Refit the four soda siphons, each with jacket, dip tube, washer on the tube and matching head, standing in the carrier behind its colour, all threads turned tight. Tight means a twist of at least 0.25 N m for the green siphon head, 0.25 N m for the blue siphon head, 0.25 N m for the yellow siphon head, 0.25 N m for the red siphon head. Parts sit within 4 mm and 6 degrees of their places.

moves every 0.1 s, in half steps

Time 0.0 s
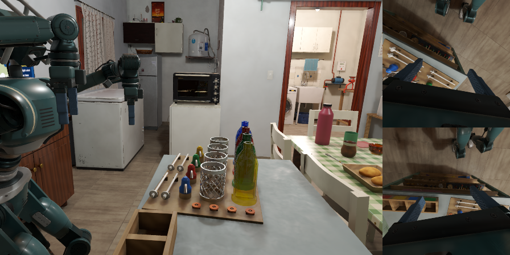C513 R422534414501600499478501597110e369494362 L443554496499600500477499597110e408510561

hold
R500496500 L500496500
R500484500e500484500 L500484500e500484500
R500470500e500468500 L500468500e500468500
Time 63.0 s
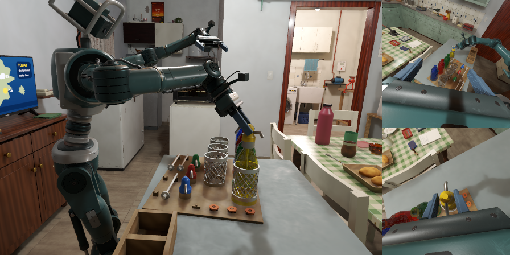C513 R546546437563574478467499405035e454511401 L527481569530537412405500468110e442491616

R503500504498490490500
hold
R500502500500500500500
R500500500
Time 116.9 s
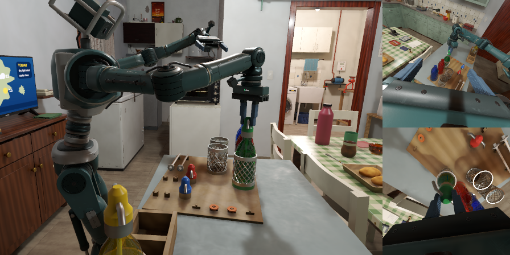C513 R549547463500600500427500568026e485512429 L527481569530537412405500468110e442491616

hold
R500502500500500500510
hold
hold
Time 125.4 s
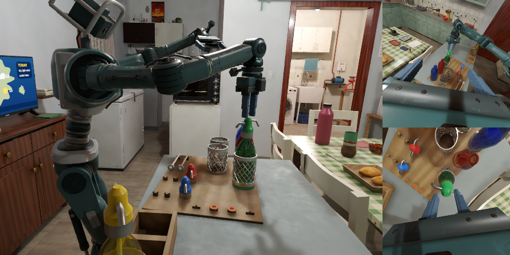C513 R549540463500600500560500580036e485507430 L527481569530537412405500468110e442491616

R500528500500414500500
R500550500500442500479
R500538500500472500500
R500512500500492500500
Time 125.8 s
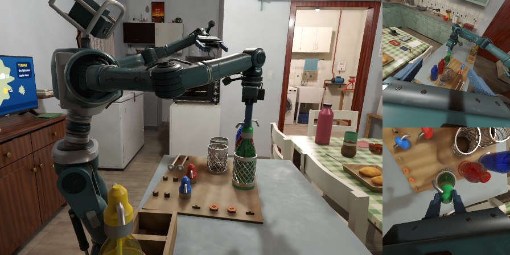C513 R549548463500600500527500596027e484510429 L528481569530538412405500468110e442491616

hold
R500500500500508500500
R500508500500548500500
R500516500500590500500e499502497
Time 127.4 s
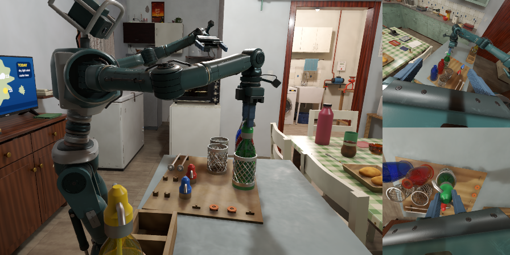C513 R548548463501600500511500401026e484511429 L527481569530537412405500468110e442491616

R501520498500588500500
R501522498501562503500
R501522498501552503500
R501522498501550503500
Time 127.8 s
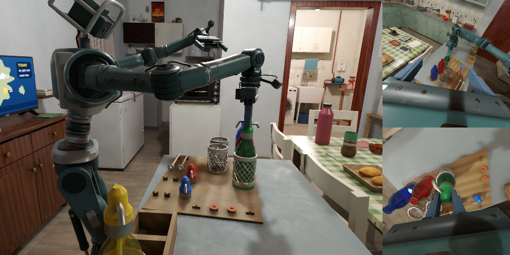C513 R548548463501600500464500407026e484512429 L527481569530537412405500468110e442491616

R501522498501550503500
R501522498499550502500
R501522498499550502500
R501522498499550502500
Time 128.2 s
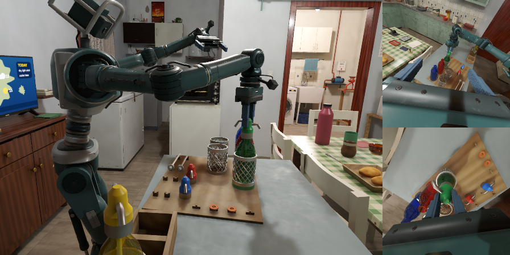C513 R548548463501600500433501425027e484512429 L527481569530537412405500468110e442491616

R501520498501538503500
R502520496499526502500
R502520496499520502500
R502520496499518502500
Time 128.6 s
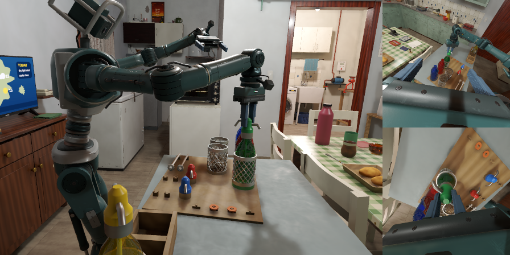C513 R548548463501600500421501438026e485512429 L527481569530537412405500468110e442491616

R503502499500498500500
hold
hold
hold
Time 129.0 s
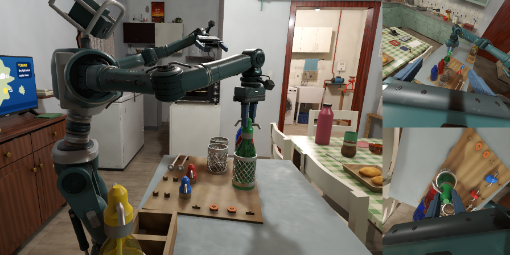C513 R549548463501600500423501436026e485512429 L527481569530537412405500468110e442491616

hold
R503502499499496502500
R503502499499494502510
R501502498499496502509
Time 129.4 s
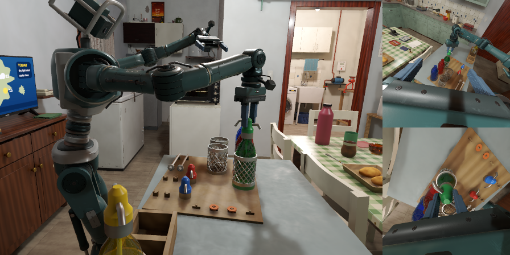C513 R549548463500600500424500435032e485512429 L527481569530537412405500468110e442491616

R500502500500498500500
hold
R500500500500498500500
R501500498494492495500
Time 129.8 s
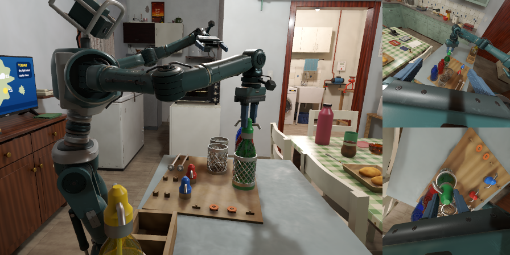C513 R549548463500600499426500433035e485512429 L527481569530537412405500468110e442491616

R501500498487482486500
R500498496477466475500
R501498494470452462500
R505498496469446452500
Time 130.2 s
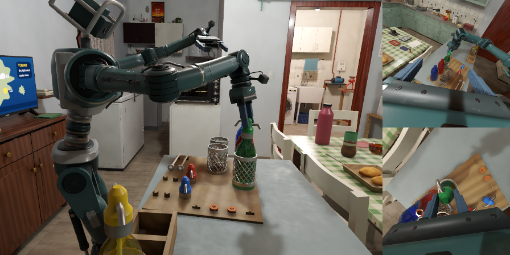C513 R549548462526595485448501415035e481512424 L527481569530537412405500468110e442491616

R507496499472444449500
R508494502479446449500
R504494505487452452500
R501494507492464464500
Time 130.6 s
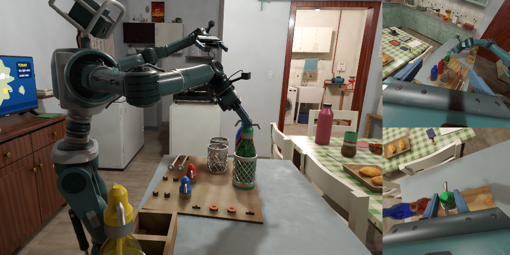C513 R551546462565576490484500401035e470514412 L527481569530537412405500468110e442491616

R499496506496478478480
R501498503498490490500
hold
hold
hold
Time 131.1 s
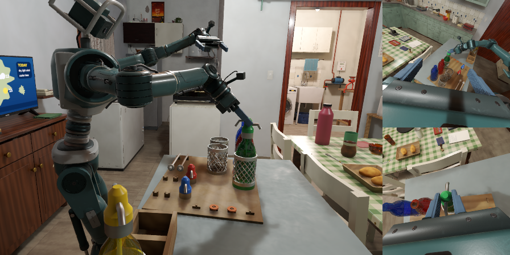C513 R551546463570571493491500400027e466514408 L527481569530537412405500468110e442491616

R500490500
R500476500
R500450500501500498500
R496434498
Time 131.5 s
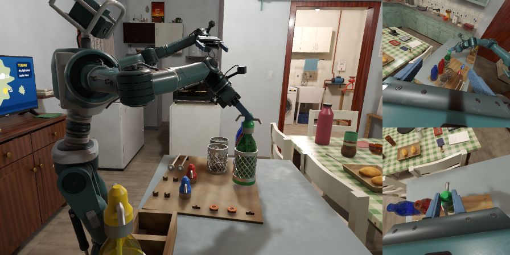C513 R551540463570571493491500400027e466513409 L528482569530538412405500468110e442491616

R485432485501506498500
R473444470501512498500
R459464454499518497500
R446478440499522497500
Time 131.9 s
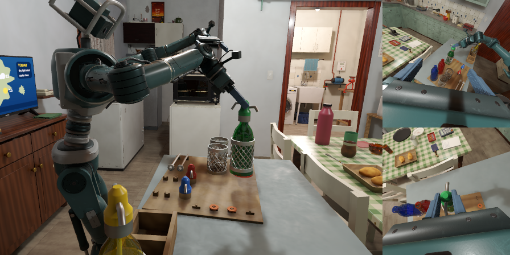C513 R544530455569571486481500402027e463511406 L528481569530537412405500468110e442491616

R435490430500526500500
R431496425500528500500
R429498424500530500500
R430496423500530500500
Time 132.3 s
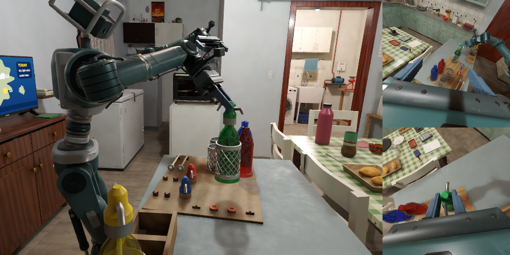C513 R529529438565571472460500408027e449509399 L528481569530537412405500468110e442491616

R430496423500530500500
R429498424498530499500e427500480
R428498426498528499500e425504483
R427496424500530500500e422502489
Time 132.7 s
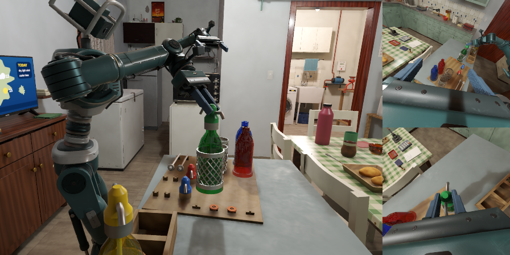C513 R514529421557571458441500419027e432509394 L528481569530537412405500468110e442491616

R429496424500530500500e421504491
R426498425500530500500
R428496426498528499500
R428496426498528499500
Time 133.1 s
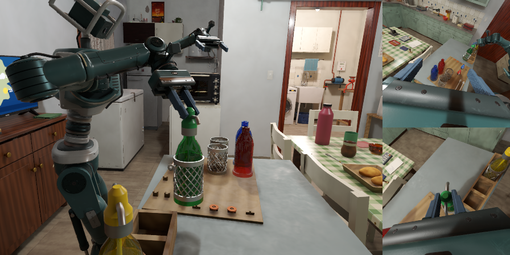C513 R498529404546571447425500434027e414509393 L528481569530538412405500468110e442491616

R426496425500530500500
R427496428500530500500e430506513
R432496431500528500500e438508515
R441498440500524500500e447506515
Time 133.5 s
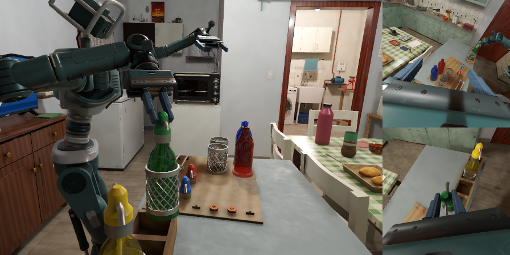C513 R483529388534571438412500452027e398510395 L527481569530538412405500468110e442491616

R457496457498518499500e465504511
R473496474498510499500
R488496489500506500500
R496496498500502500500
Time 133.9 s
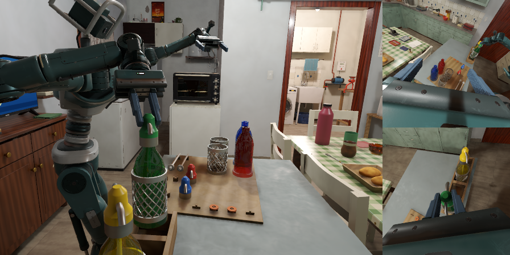C513 R478529382529571436409500459027e393511397 L527481569530538412405500468110e442491616

hold
hold
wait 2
R500504504
R501512507
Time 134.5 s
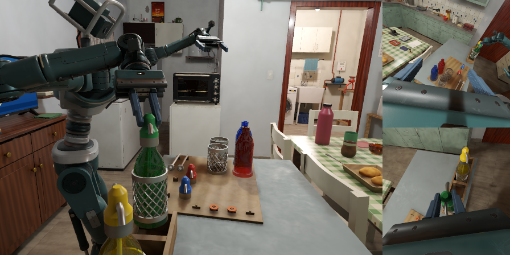C513 R478530383529571436409500459027e393511397 L528481569530538412405500468110e442491616

R502520505
R501526503
R498536504
R498542504
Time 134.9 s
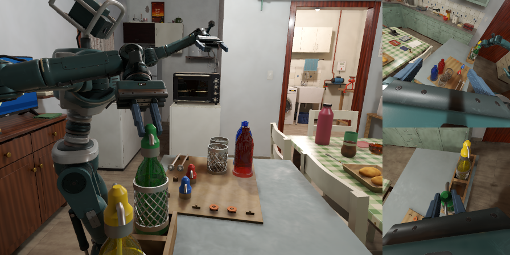C513 R478535383529571436409500459027e391511398 L528481569530538412405500468110e442491616

R499542502
R499538502e497508501 Le500502500
R499526502
R499512502
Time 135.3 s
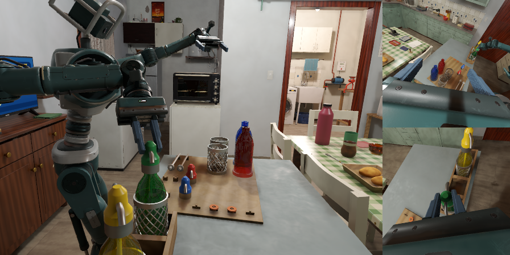C513 R478545383529571436409500459026e390512398 L528481569530538412405500468110e442491616

R499502502
hold
R499502502
hold
R500498500500500500500
hold
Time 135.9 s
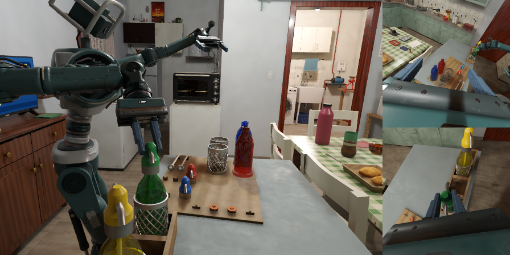C513 R478545383530570435409500459026e390512398 L527481569530537412405500468110e442491616

hold
hold
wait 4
R499496502500500500515
R500500500
